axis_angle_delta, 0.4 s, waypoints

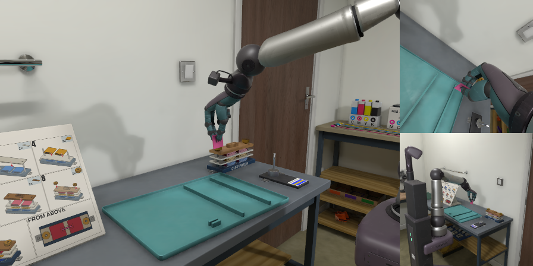R 536 147 162, -1 -4 -100, 100 -8 -1, 0, tips 15 40 124, 24 54 125, 6 54 125, -10 43 56, -22 42 51. Base. Camera -50 785 355, 70 -68 -21, -70 -72 0

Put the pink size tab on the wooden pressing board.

position: 8.7 -15.1 1.2; rotation: -0.80 -0.03 0.60 5.0; gripper: 0.0; thumb: 0.2 1.4 -0.5; index: -0.2 -0.7 -0.3; middle: 0.0 -0.7 -0.4; ring: 0.0 -0.1 0.0; little: 0.0 0.0 0.0
base: 0.0 0.0 0.0
